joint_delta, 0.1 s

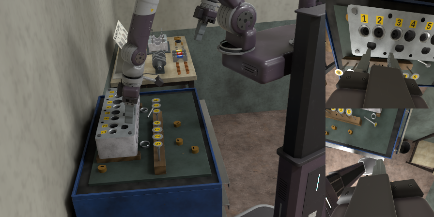R joints -43 24 13 105 40 26 -79, 344 160 272, 2 40 -92, 100 -4 0, 0. L joints 81 29 33 97 19 12 -41, 136 582 141, 9 15 -98, 85 -53 0, 50. Torso joints 955. Base. Camera -854 950 736, 78 -39 -48, -48 -87 -8

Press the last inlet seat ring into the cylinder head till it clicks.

L501495502504500499499500
